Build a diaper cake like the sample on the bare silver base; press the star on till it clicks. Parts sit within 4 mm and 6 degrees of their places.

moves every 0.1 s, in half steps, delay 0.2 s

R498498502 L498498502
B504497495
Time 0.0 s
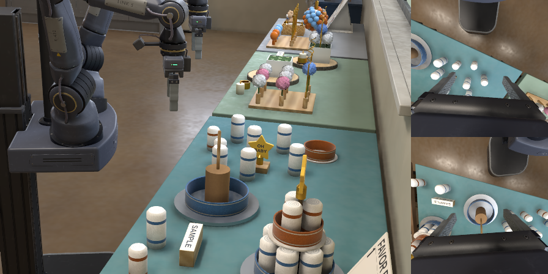C522 R485623616500600500489500599110e409548627 L499616728500600500489500599110e430550764

B513491481
R500500498 L500500498 B525481463
B536472447
L503502494 B544466437
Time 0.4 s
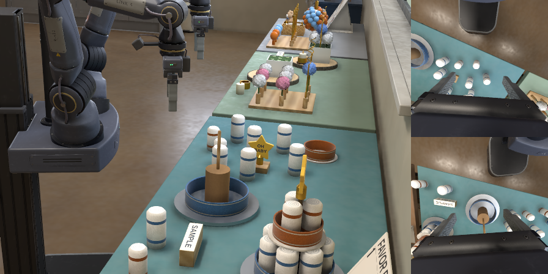C522 R485622609500600500494500600110e411548623 L505616720500600500494500600110e438550759

B546464433
B544465436
B538469443
B529477456
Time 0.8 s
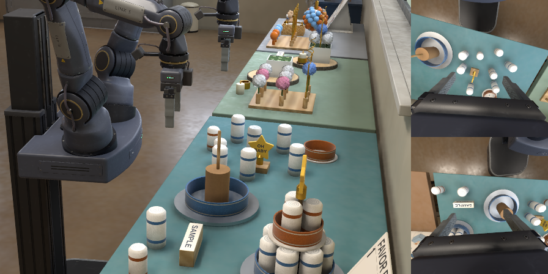C522 R487623583500600500510500599110e414548611 L524617689500600500510500599110e460550742

B517487473
hold
hold
hold
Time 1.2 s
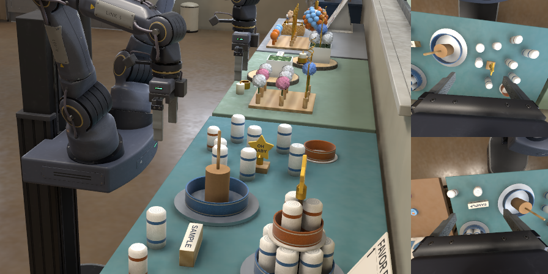C522 R484623565500600501521499598110e415548601 L533616667500600501521499598110e478550724

hold
hold
hold
hold
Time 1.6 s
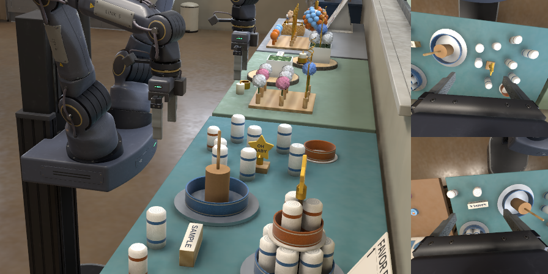C522 R484623566500600500521500598110e415548601 L533616668500600500521500598110e478550724

R504504518500500500466 L498508516500500500466
R510514535 L501520532
R519524560 L504536556500496500500
R524532578500498500500 L504548572500494500500
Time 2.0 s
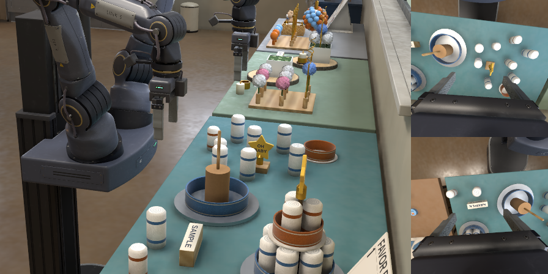C522 R485624568500600500521500598110e415548600 L533618670500600500521500598110e478550724

R530538591500496500500 L505556586500490500500
R533544601500494500500 L506562594500486500500
R535544603500494498500 L506564594500486498500
R535544603500494498500 L506564594500486498500
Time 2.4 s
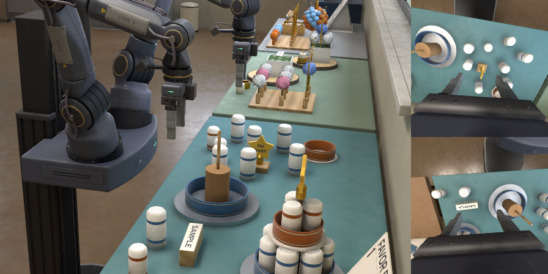C522 R490631584499600500519500598076e417549599 L534628685499600500516500599076e476549731

R533544603502494500500 L504564594500486500500
R533544601502494500500 L506564594500484500500
R535544601500494500500 L506564596500484500500
R535542601500494498500 L506562594500486500500
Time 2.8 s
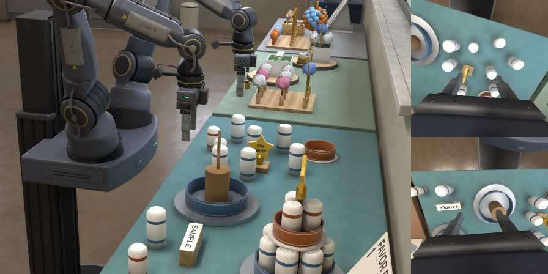C522 R498641605499600500515500599076e426549596 L535642704500600500505500600076e474549738

R535544603502494498500 L504564596500486500500
R533544601502494500500 L504564592500486498500
R533546601500494500500 L506562592502486498500
R535544601500494498500 L505560588502488500500
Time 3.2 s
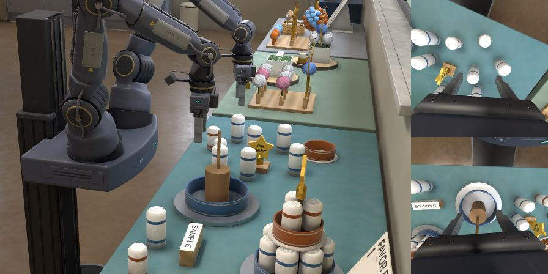C522 R505650626500600500511500599076e442551596 L537655723500600500494500600076e476550742

R535544601502494498500 L504550576500490500500
R533542597502494500500 L502538558
R533544597 L502524538
R532540591500496498500 L500512518
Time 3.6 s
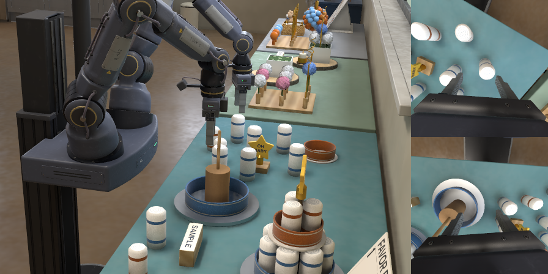C522 R513661650500600500506500600076e467557606 L538668742500600500486500599076e482554745

R527534580 L499504506
R519526562
R512518541502500500500e531522525
R506510521e519516510
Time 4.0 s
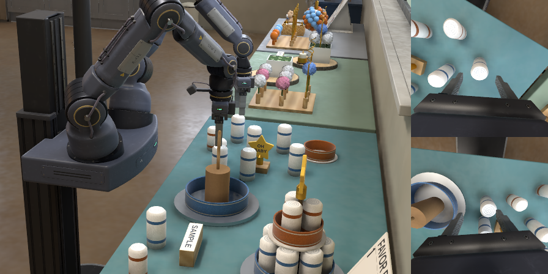C522 R519668666500600499504501600076e477562616 L538670745500600500487500599076e483555746

hold
hold
R498498500
L498498500
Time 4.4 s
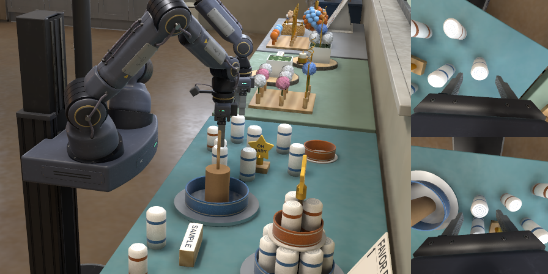C522 R520670670500600500504500600076e482565620 L538670744500600500487500599076e483555746

R498500498
R496512498
R496528496 L498498498
R496544498
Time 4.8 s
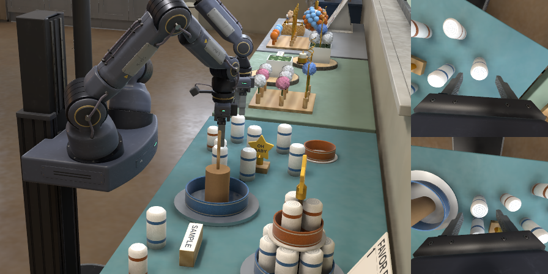C522 R520670670500600500504500600076e482565620 L538670745500600500487500599076e483555746

R498548498500500500464
R498538498
R498524498
R496510498
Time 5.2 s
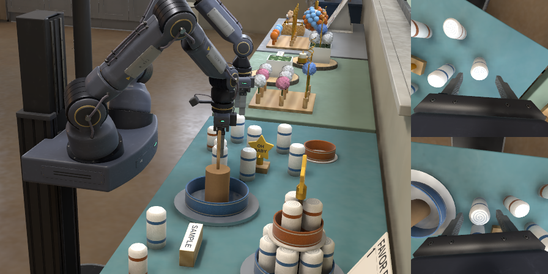C522 R520679670500600500504500600075e485568622 L538670745500600500487500599076e483555746

hold
R498500500
hold
R498494500
R498486498
R498470496
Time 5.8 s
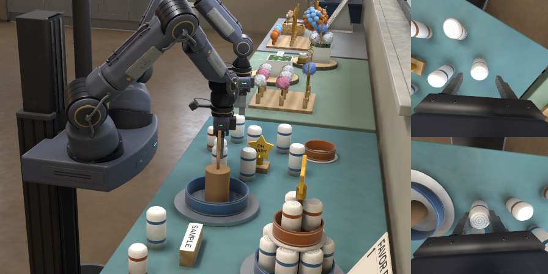C522 R520681670500600500504500600046e486569623 L538670745500600500487500599076e483555746

R495456490500502500500
R489440469500510500500
R480432446500518500500
R472432427500526500500
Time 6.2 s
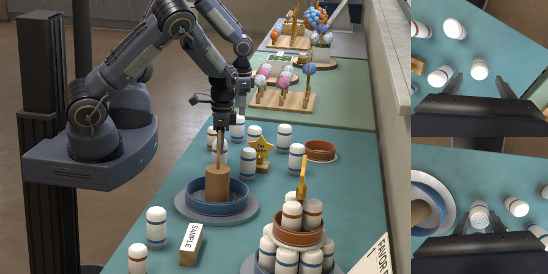C522 R520676669500600500504500600046e484567621 L538670745500600500487500599076e483555746

R469436415500530500500
R468438409500532500500
R468438409500534500500
R466440411500532500500
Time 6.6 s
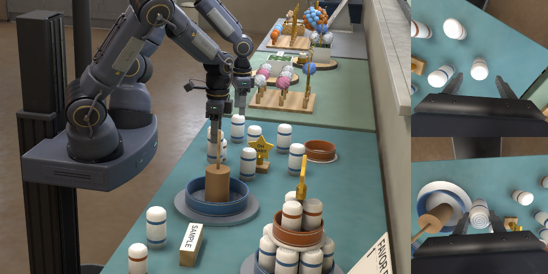C522 R515662656500600500521500598046e470558611 L538670745500600500487500599076e483555746

R466444413500530500500
R472460427498522500500
R480480442498514502500
R488500465500508502500
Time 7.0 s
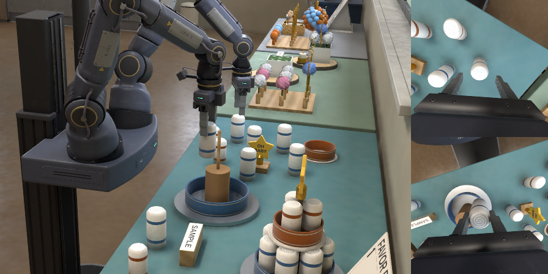C522 R509650637501600501543499590046e451551602 L538670745500600500487500599076e484555746

R494512483
R495514492
R498510498
R498504500
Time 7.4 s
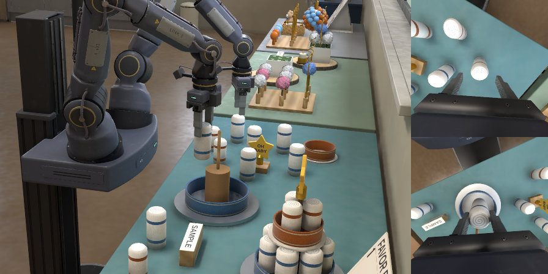C522 R506649629500600501549499587046e445550599 L538670744500600500487500599076e484555746

hold
hold
hold
hold
hold
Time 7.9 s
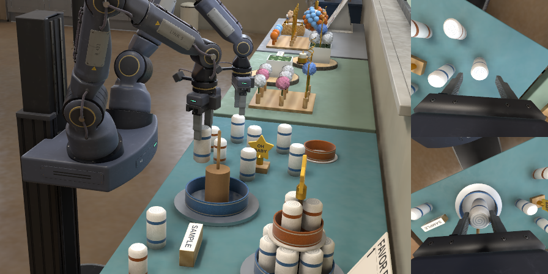C522 R506650628500600500549500587046e446551599 L538670744500600500487500599076e484555746

R496498500
hold
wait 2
R498516500498500500500 L496512498
R496534500 L494528499
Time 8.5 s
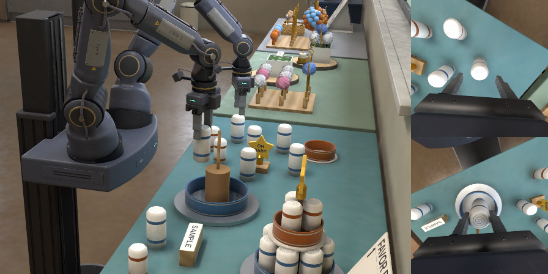C522 R506650628500600500549500587046e445551599 L538670744500600500487500599076e484555746

R496558500 L494544501
R498574500e552518496 L496550500500500500464
R498582500 L498538500
R498582500 L498524498
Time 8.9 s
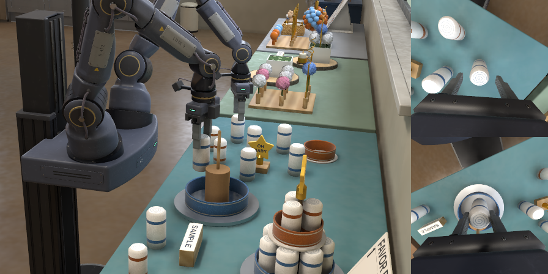C522 R506659629500600499549501587046e450552600 L538677745500600500486500599076e487557746

R496566500 L498510500
R498548500 L496502500
R498528498
R498516498500500500510
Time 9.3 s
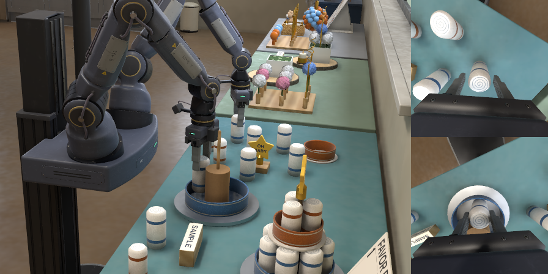C522 R506675629500600500549501587046e462556600 L538682744500600500486500599058e491559745

R498504500500500500509 L500492498
L500484498
L497468494
R498498498 L495454488502498500500
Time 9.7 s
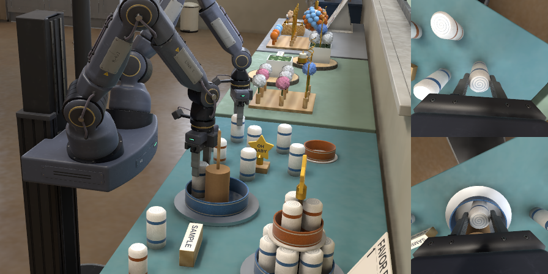C522 R506678629500600500549501587056e465558601 L538681744500600500487500599046e491559745

R498494498 L490440465502494500500
R498486498 L487432439500490500500
R498470500 L483432419500482500500
R498454498 L480440410500476500500
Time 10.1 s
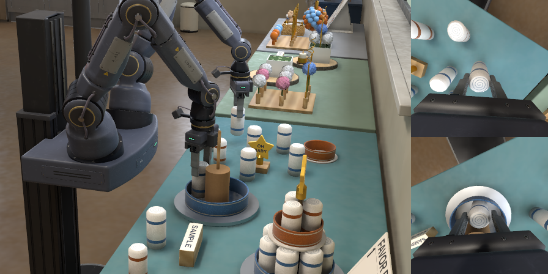C522 R506677629500600500549501587055e465558601 L537671739500600501484500599046e485555744

R493444493 L479450400498472500500
R484444482 L478458394498472500500
R466462463 L478468394500472500500
R450480443 L478474392500470500500
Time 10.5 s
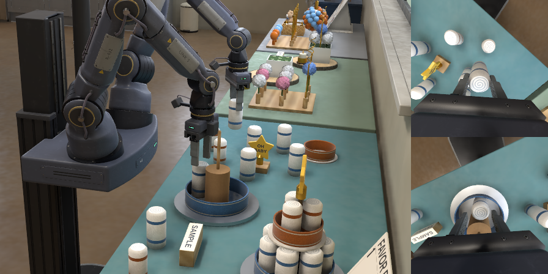C522 R504666627500600500549500587055e455554599 L533658717500600500465500594046e476550739

R435496422 L478480388498470500500
R429502417 L476486390498470500500
R426504415 L478492392500470500500
R431502419 L478494390500470500500
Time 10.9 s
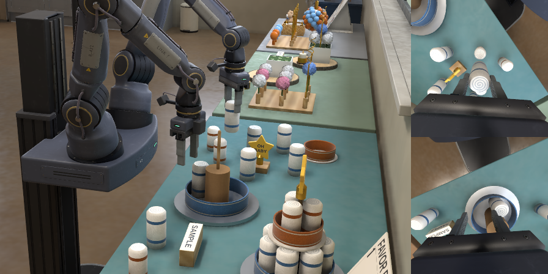C522 R494664615500600500549500587055e443551596 L529654697500600500448500586046e476549733

R440502430 L478496390498470500500
R454500447 L478498392498470500500
R468498465 L478500392498472500500
R482496482 L478498390500472500500
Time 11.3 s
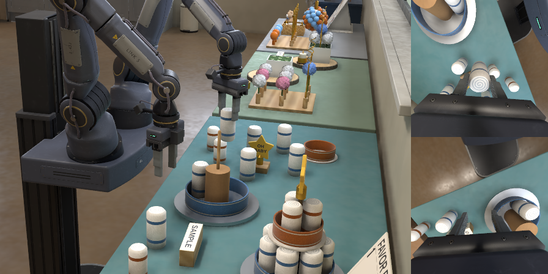C522 R481665599500600500549500587055e428550595 L525653674500600501431499572046e478550720

R491496493 L478494392500474500500
L478492394498476500500
L480488404498482498500
L481488420498488498500
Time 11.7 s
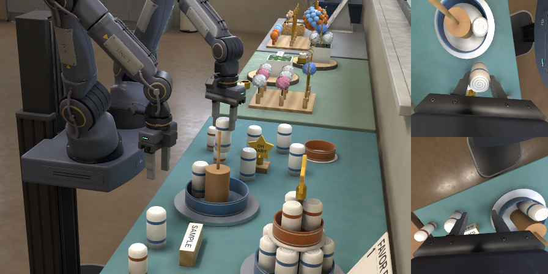C522 R478664595500600500549500587055e424549597 L521653651499600501418499557046e478553704

L488488445
L492492467
L496494484500500500500
L497496492
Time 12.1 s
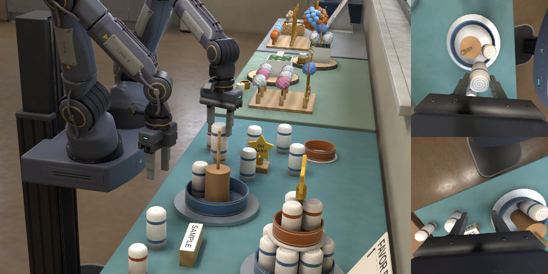C522 R478664595500600500549500587055e424549597 L518651635500600500414500551046e477556693

hold
hold
hold
hold
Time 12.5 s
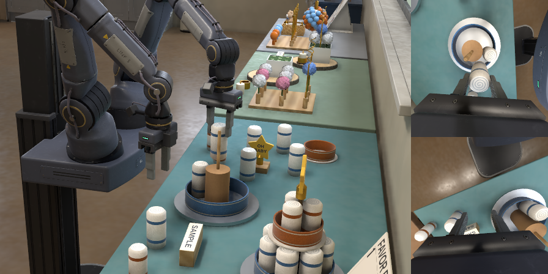C522 R478664595500600500549500587055e424549597 L518650634500600500414500551046e477557691

hold
L496498504
hold
L498496504
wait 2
L498516504
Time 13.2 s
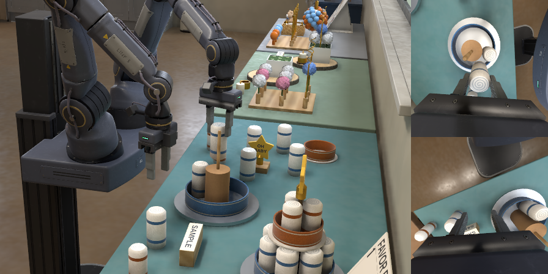C522 R478664595500600500549500587055e424549597 L517650634500600500414500551046e477557691

L498536504
L498560504
L498574502
L498584502
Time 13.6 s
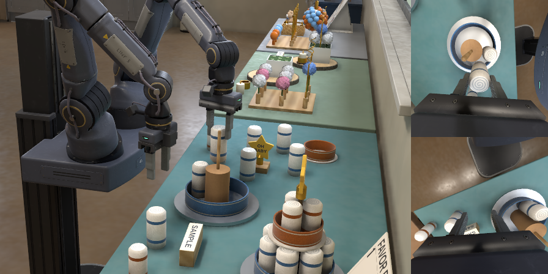C522 R478664595500600500549500587055e424549597 L517654634500600500414500551046e478557690

L498582504
L498566504
R498498504 L498548502
L498528502
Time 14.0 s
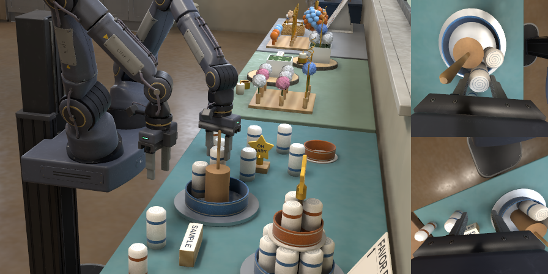C522 R478664595500600500549500587055e424549597 L517670634500600501414500551046e482563684

L498516502500500500510
L498504502498500500509
hold
L498498502
